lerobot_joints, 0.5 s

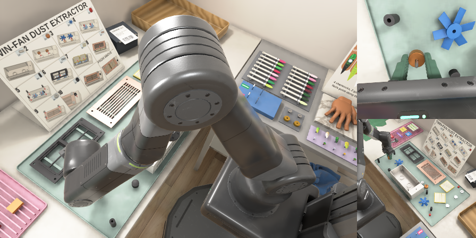R joints -41 49 95 0 36 41, 455 255 47, 0 0 -100, 0 -100 0, 30. Torso joints 470. Base. Camera 205 380 790, 21 -54 -82, -85 -51 12
{"j1.pos": -40.7, "j2.pos": 48.7, "j3.pos": 94.8, "j4.pos": 0.1, "j5.pos": 36.3, "j6.pos": 40.5, "grip.pos": 27, "t1.pos": 469.7, "forward.pos": 0.0, "left.pos": 0.0, "turn_left.pos": 0.0}

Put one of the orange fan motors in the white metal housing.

{"j1.pos": -32.7, "j2.pos": 36.7, "j3.pos": 103.0, "j4.pos": 0.1, "j5.pos": 40.3, "j6.pos": 32.6, "grip.pos": 15, "t1.pos": 469.6, "forward.pos": 0.1, "left.pos": 0.0, "turn_left.pos": 0.0}
